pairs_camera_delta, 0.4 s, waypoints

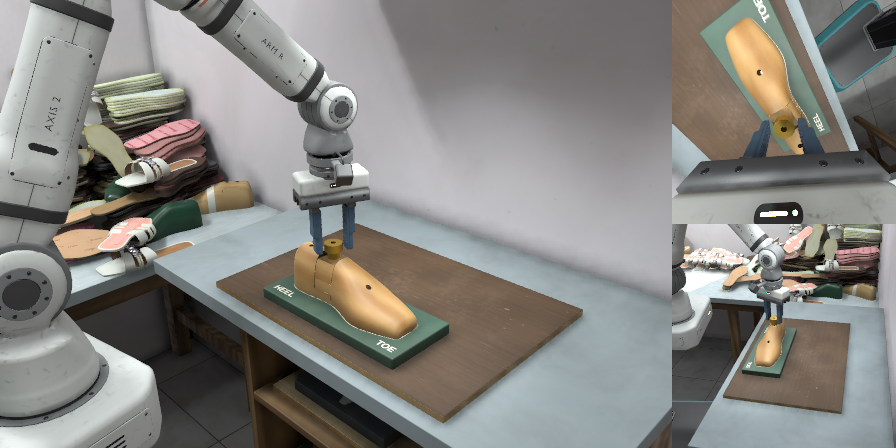R -5 30 1032, 3 92 40, -95 16 -28, 40. Camera 568, -4 -92 -40

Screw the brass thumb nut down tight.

position x=+0 y=+0 z=+0 rotation rx=-1.9 ry=-47.4 rz=-20.6
